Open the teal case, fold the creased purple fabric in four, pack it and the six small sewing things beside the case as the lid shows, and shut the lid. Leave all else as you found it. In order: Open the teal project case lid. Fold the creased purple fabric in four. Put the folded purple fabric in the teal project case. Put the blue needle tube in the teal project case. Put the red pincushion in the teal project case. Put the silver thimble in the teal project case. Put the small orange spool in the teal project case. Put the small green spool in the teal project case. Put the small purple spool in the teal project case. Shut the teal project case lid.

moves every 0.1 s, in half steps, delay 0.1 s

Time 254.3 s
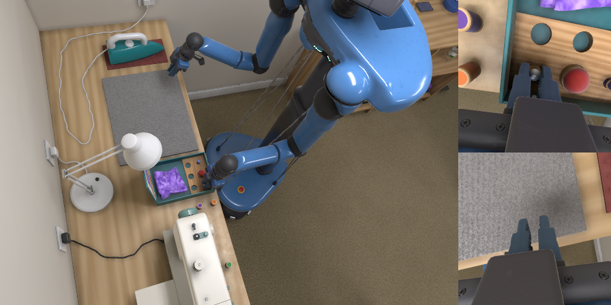C565 R495844490460591491478499597014e595813496 L543865363474596492470500595015e633813396

hold
hold
L500500500500500500511
hold
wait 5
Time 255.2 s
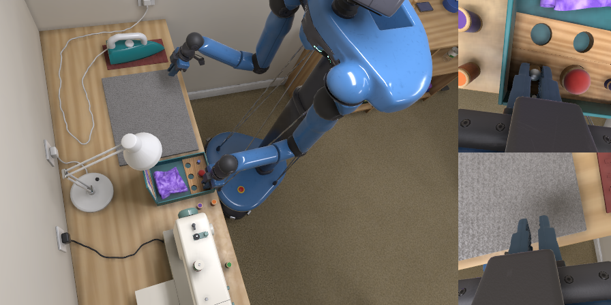C565 R495844490460591491478499597014e595813496 L543865363474596492470500595023e633813396

hold
L500498500
L502488500
L502474500
L506458500
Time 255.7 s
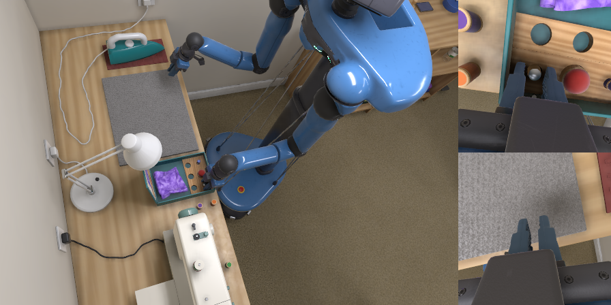C565 R495844490460591491478499597014e595813496 L543864363474596492470500595026e633813396

L512450495500500498500
L526462469500500494500
L537480442502500490500
L541494430503498488500
